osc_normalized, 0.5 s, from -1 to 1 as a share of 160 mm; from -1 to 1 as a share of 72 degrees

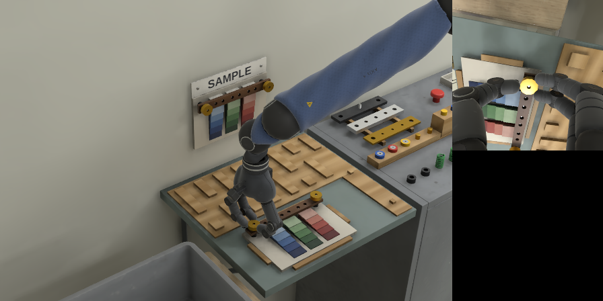R 654 66 37, 0 0 -100, 100 0 0, 22, tips 0 -24 158, 15 21 160, -15 21 160. Base. Camera -318 1038 1225, 61 -55 -57, -67 -74 0

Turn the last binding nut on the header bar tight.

[0.002, -0.004, -0.002, 0.000, 0.000, 0.007, 0.94, 0.000, 0.042, -0.012, 0.000, -0.008, -0.008, 0.000, -0.010, -0.007, 0.000, 0.000, 0.000]
